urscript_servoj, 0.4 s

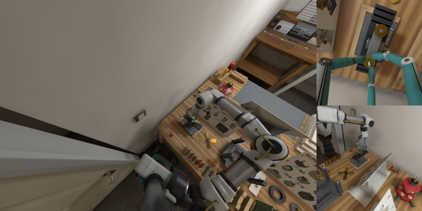R joints 117 24 -115 90 -69 76 85, 532 -23 164, 0 0 -100, -90 44 0, 18, tips 0 -15 198, 16 2 199, -9 12 198. Torso joints 316. Base. Camera 87 28 1023, 39 26 -88, 54 -84 -1
servoj([2.0343, 0.4257, -2.0084, 1.5767, -1.2005, 1.3239, 1.4830])
rq_move(228)
set_thumb([0.000, -0.015, 0.198])
set_index([0.016, 0.002, 0.199])
set_middle([-0.009, 0.012, 0.198])
set_torso([0.316])
set_base([0.000, 0.000, 0.0000])

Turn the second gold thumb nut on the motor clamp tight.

servoj([2.1114, 0.3904, -2.1286, 1.5782, -1.1082, 1.2427, 2.5351])
rq_move(235)
set_thumb([0.000, 0.002, 0.192])
set_index([-0.020, 0.005, 0.186])
set_middle([0.007, -0.017, 0.186])
set_torso([0.317])
